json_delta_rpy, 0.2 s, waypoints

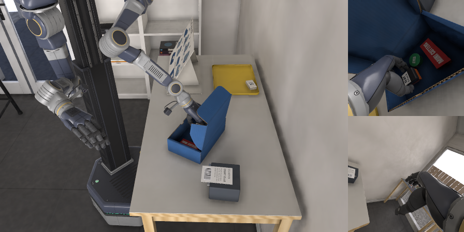R 501 -292 1110, 58 7 -81, 81 11 58, 88, tips 15 -5 125, 21 98 126, 4 98 125, -12 99 122, -28 99 105. L 453 190 841, -14 21 -97, -95 -29 8, 48, tips 15 -15 124, 24 -78 125, 7 -78 125, -10 -41 64, -22 -40 57. Base. Camera 1172 -515 1768, -60 47 -65, 65 76 -5

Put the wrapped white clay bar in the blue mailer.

{"right": {"position": {"x": -0.1, "y": 0.2, "z": 0.1}, "thumb": {"thumb_x": 0.1, "thumb_y": 0.0, "thumb_z": 0.0}, "index": {"index_x": -0.1, "index_y": -0.2, "index_z": -0.1}, "middle": {"middle_x": -0.3, "middle_y": -0.4, "middle_z": 0.0}, "ring": {"ring_x": 0.0, "ring_y": -0.2, "ring_z": 0.0}, "little": {"little_x": 0.5, "little_y": 0.0, "little_z": -0.3}}, "left": {"position": {"x": 0.4, "y": 0.2, "z": 8.6}, "thumb": {"thumb_x": 0.1, "thumb_y": 0.1, "thumb_z": 0.0}, "index": {"index_x": 0.0, "index_y": -0.2, "index_z": 0.0}, "middle": {"middle_x": 0.0, "middle_y": -0.1, "middle_z": 0.0}, "ring": {"ring_x": 0.0, "ring_y": 0.0, "ring_z": 1.1}, "little": {"little_x": 0.3, "little_y": 0.0, "little_z": 0.9}}}
